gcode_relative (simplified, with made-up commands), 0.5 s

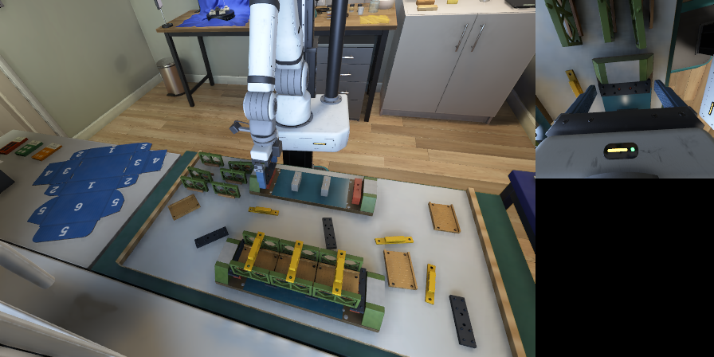R 394 -35 67, 0 -1 -100, -99 13 0, 105. Camera 926 112 599, -67 -19 -72, -18 98 -10

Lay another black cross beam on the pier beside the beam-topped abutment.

G91 G1 X14.9 Y-8.9 Z35.6 A0.1 B0.0 C-4.3 S105.3
